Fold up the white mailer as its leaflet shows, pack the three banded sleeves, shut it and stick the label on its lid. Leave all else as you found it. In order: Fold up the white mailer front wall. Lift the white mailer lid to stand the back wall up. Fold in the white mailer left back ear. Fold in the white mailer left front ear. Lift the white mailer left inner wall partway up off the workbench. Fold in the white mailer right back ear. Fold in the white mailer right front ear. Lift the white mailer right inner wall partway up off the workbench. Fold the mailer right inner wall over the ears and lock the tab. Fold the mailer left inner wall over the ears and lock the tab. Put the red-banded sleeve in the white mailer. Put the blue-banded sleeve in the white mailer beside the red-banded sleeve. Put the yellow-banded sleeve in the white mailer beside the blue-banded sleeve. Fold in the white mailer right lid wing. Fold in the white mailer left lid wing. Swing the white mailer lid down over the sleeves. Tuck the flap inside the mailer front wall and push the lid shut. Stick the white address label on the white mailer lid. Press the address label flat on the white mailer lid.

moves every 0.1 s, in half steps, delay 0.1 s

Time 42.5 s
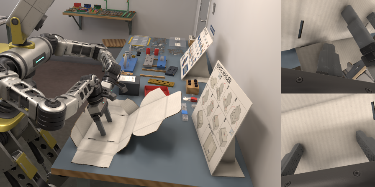C526 R476669512535593496489500401100e440616444 L462663535477573435504434425000e449625638

L555474546503500499500e497474514
L572470556509502496500
L577478565522502491500
L569490572534504486525
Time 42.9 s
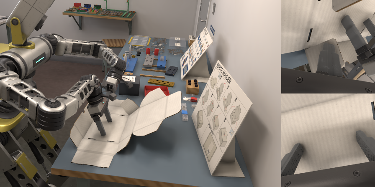C526 R476669512535593496489500401100e440617444 L471659543478575437503436423000e448621640

L549500585540504482500
L530506596542504483538
L520516599540504482500
L517526596540504482510
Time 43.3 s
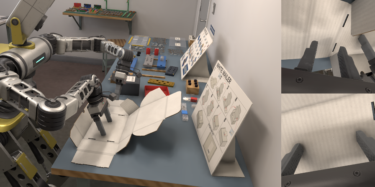C526 R476669512535593496489500401100e440617444 L481657561486591461495459409050e448613642

L513526573542504483500e492480512
L509520549539504484500e504482497
L506512523525504490500e508486493
L504506509509502496500
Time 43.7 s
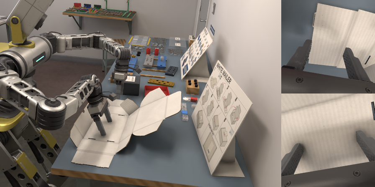C526 R476669512535593496489500401100e440616444 L483662578499600491488491401060e447609644

hold
hold
hold
hold
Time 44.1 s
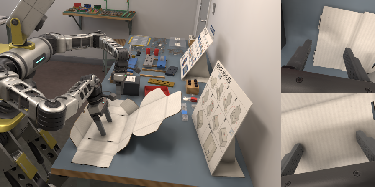C526 R476669512535593496489500401100e440617444 L484662578500600493487493401060e447608644

L501504498
hold
L501504498
hold
L503502499
hold
L503510499
